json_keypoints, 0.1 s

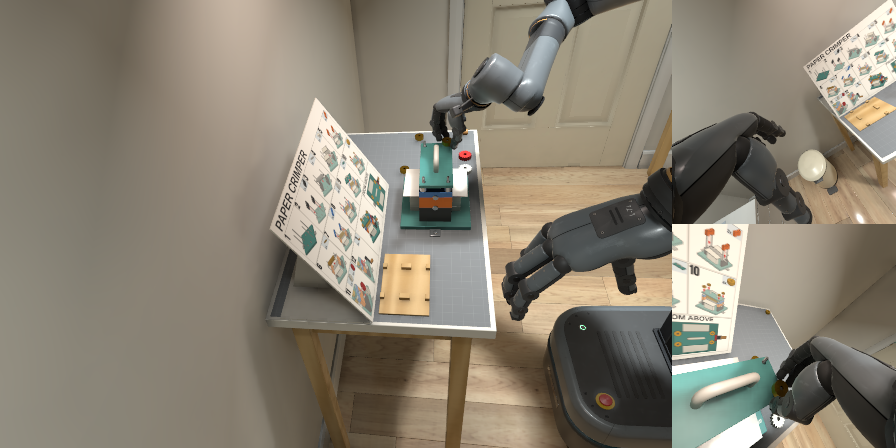R 567 -171 944, 3 -2 -100, 57 -82 3, 25, tips 17 25 124, 25 67 124, 6 66 124, -14 42 57. L 479 427 1159, 0 0 -100, -100 -1 0, 96, tips 17 13 122, 29 -106 123, 6 -107 125, -18 -107 121. Base. Camera 642 778 1609, 17 -70 -69, -99 -10 -14
{"right": {"points": [563.7, -168.8, 1064.3, 554.6, -152.8, 943.6, 580.3, -189.7, 945.1], "thumb": [16.7, 24.8, 123.7], "index": [25.3, 67.0, 124.3], "middle": [5.6, 65.6, 124.4], "ring": [-13.5, 42.3, 56.5]}, "left": {"points": [478.8, 427.2, 1279.1, 420.6, 426.0, 1159.3, 536.6, 427.4, 1159.0], "thumb": [16.9, 12.7, 122.0], "index": [29.1, -106.0, 123.5], "middle": [5.6, -106.9, 124.6], "ring": [-18.0, -107.0, 121.0]}, "base": [0.0, 0.0, 0.000]}

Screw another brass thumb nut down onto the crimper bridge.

{"right": {"points": [563.7, -168.5, 1064.3, 553.1, -150.1, 943.5, 582.0, -191.6, 945.3], "thumb": [16.7, 22.8, 123.7], "index": [25.1, 69.4, 124.2], "middle": [5.6, 69.9, 124.4], "ring": [-13.5, 41.3, 61.0]}, "left": {"points": [478.9, 427.1, 1279.1, 420.6, 425.8, 1159.3, 536.6, 427.3, 1159.0]}, "base": [-0.1, 0.0, 0.000]}
